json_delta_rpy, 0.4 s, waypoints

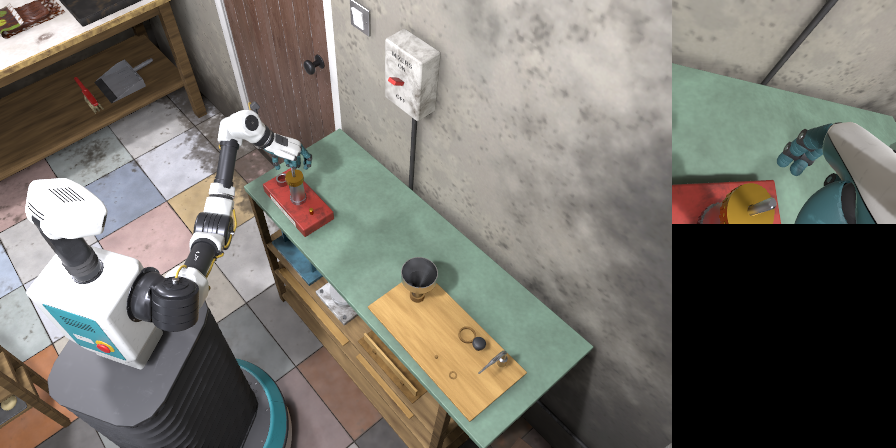R 629 -191 215, 0 0 -100, 37 -93 0, 70, tips 15 4 124, 24 89 125, 6 89 125, -10 40 66, -21 40 59. Base. Camera -395 -786 1496, 54 25 -81, 33 -94 -7

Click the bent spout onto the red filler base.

{"arm": {"position": {"x": 0.4, "y": 0.2, "z": 10.2}, "thumb": {"thumb_x": -0.1, "thumb_y": 0.0, "thumb_z": 0.0}, "index": {"index_x": -0.1, "index_y": -0.2, "index_z": 0.0}, "middle": {"middle_x": -0.2, "middle_y": 0.3, "middle_z": 0.0}, "ring": {"ring_x": 0.0, "ring_y": -0.1, "ring_z": -0.7}, "little": {"little_x": -0.4, "little_y": -0.8, "little_z": 0.4}}, "base": {"forward": -0.2, "left": -0.1, "turn_left": 0.0}}
